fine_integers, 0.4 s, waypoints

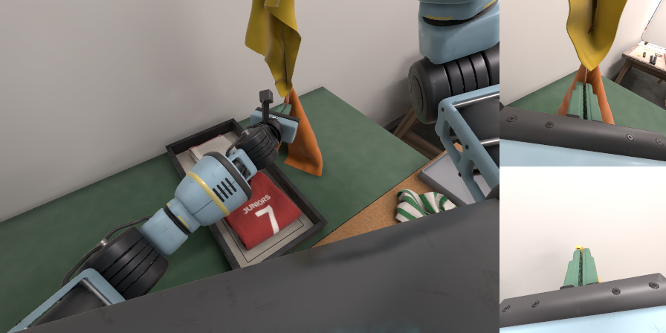R 585 -182 1459, 95 30 -12, 30 -95 -1, 3. L 596 -247 1001, 76 -62 -20, -63 -77 0, 2. Base. Head -15 52. Camera 130 -19 1398, 59 -16 -79, -26 -97 0
58511,-18172,145897,-21819,-3320,-19280,251,59618,-24677,100126,20213,-7269,16583,246,0,0,0,-2625,9091

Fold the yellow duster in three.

58536,-18080,146379,-21658,-3321,-19409,34,59652,-24625,99388,20420,-7335,16411,96,2,0,0,-2630,9088
